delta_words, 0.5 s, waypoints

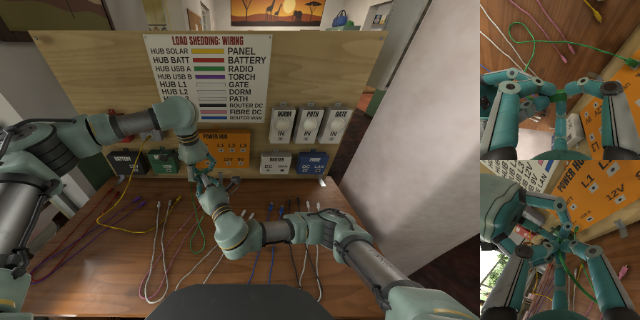R -125 380 410, -47 1 88, 15 99 7, 1, tips 0 -10 145, 7 4 144, -6 4 144. L -143 387 434, 6 100 8, -79 0 61, 18, tips 0 17 131, 14 -7 131, -17 -8 132. Base. Head 0 36. Camera 609, 0 59 81, 100 0 0

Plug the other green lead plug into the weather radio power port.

R away 1 close 1t500512493i484491490m515491490 L right 1 near 1 tipaway 0 open 9t500505500i504498500m497498500 B500500500
